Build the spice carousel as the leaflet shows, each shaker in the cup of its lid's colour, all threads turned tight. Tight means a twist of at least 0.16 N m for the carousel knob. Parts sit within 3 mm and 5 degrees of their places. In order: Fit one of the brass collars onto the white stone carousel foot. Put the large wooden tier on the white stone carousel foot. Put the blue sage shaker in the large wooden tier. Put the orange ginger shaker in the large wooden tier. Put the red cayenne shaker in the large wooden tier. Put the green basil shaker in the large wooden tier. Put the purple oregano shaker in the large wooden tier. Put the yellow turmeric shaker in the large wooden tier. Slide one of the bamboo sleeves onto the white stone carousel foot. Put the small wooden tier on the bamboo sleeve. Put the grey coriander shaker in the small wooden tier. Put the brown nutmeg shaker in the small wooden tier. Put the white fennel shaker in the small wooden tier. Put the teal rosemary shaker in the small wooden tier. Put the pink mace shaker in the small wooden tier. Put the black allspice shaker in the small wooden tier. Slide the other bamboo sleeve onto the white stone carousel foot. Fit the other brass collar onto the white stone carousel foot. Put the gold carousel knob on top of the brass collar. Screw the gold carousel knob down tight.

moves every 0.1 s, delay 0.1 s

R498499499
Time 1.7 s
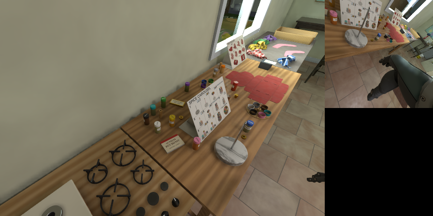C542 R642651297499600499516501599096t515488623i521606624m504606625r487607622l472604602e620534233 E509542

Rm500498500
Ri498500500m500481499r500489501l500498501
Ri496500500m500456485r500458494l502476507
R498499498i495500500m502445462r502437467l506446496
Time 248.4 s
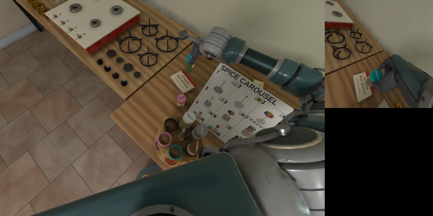C566 R528630370480598504518499598023t515520624i515571625m507545563r490542556l478542551e602581294 E483566

R453484469500491500500
R453484469499490500500
R452484470499490500500
R452483470500491500500
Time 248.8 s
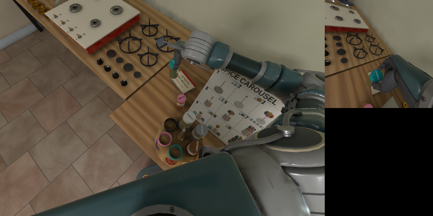C566 R509624357480598501505500600023t515520624i515571625m507545563r490542556l478542551e594587300 E483566

R453482470500491501500
R453481470500491501500
R457482472499492500500e463513518
R463484476500493500500
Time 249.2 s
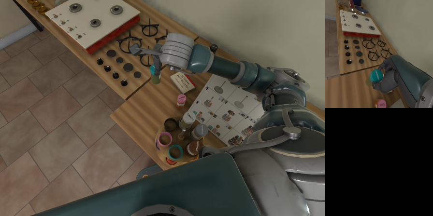C566 R489617345479598499491500600023t515520624i515571625m507545563r490542556l478542551e581593308 E483566

R473489482500495500500
R484492488500496500500
R492496493
R497498497
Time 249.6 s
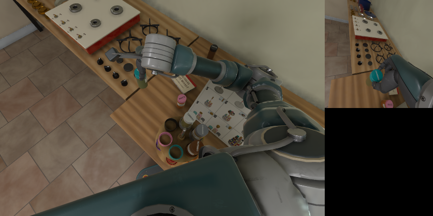C566 R478612337479598497483500599023t515520624i515571625m507545563r490542556l478542551e569596313 E483566

hold
hold
hold
hold
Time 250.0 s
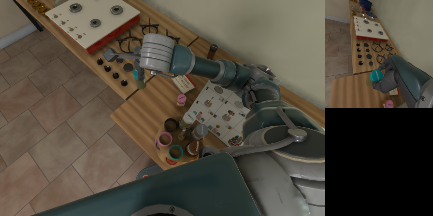C566 R477611336479598497483500598023t515520624i515571625m507545563r490542556l478542551e568596314 E483566

R498500498
hold
hold
hold
B497498498
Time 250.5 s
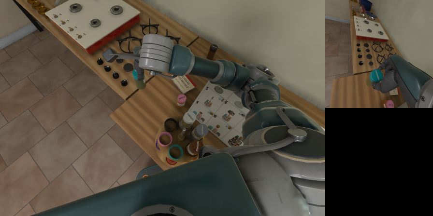C566 R477612336479598497483500598023t515520624i515571625m507545563r490542556l478542551e568597314 E483566

B490492492
B480483484
B470474475
B462467468
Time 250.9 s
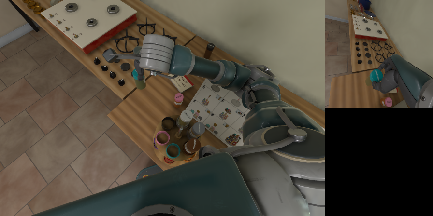C566 R478612336480598496483500598023t515520624i515571625m507545563r490542556l478542551e571596313 E483566

B455462463
B452459460
B451459459
B453461461
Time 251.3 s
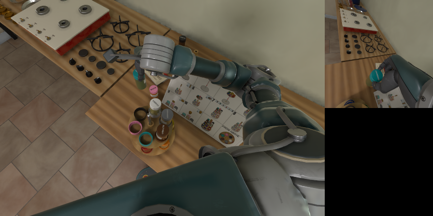C566 R477612336479598497483500598023t515520624i515571625m507545563r490542556l478542551e569596313 E483566

B457464464
B463469469
B471476476
B481484484
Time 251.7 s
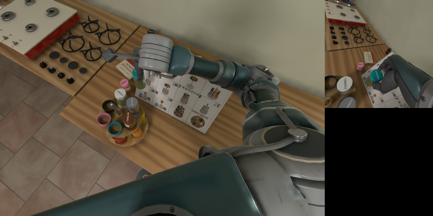C566 R476612337479598497483500598023t515520624i515571625m507545563r490542556l478542551e567597314 E483566

B492492492
hold
hold
hold
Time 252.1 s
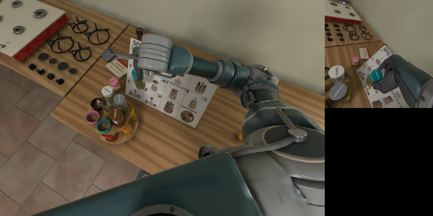C566 R476612337479598497482500598023t515520624i515571625m507545563r490542556l478542551e566597315 E483566

hold
hold
hold
hold
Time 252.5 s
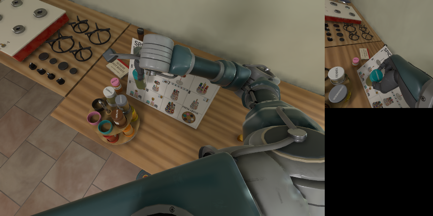C566 R477612336479598497483500598023t515520624i515571625m507545563r490542556l478542551e568596314 E483566

hold
hold
hold
R495488492500499499500e497487511
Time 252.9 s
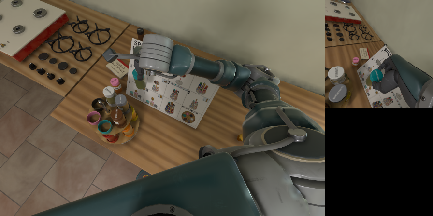C566 R477612336479598496483500598023t515520624i515571625m507545563r490542556l478542551e568597314 E483566

R490476485e490474522
R483468476501498498500e479465530
R478467468500497497500e469460532
R474470462500496496500e460455531
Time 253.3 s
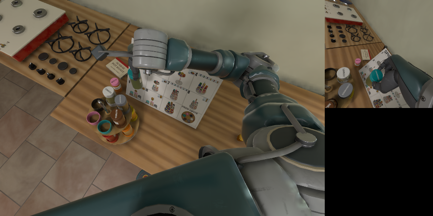C566 R473604331481598497481500598023t515520624i515571625m507545563r490542556l478542551e563588322 E483566

R472476460500496496500e455455526
R471485457501496497500e452456520
R470492455500497498500e448460513
R470496455499496500500e449461506
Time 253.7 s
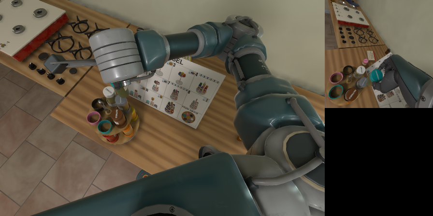C566 R463594315486599497476500597023t515520624i515571625m507545563r490542556l478542551e544569333 E483566

R469500456499495502500e453461502
R467507463499495504500e460464499
R467514472498495505500e468469496
R475522484498495504500e482482497
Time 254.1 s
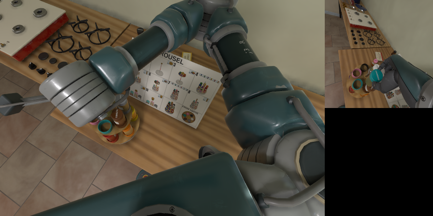C566 R450594298484599496470499595023t515520624i515571625m507545563r490542556l478542551e523552334 E483566

R486528493499495503500
R496531499499496502500
R502529500499497501500
R503520500500498500500
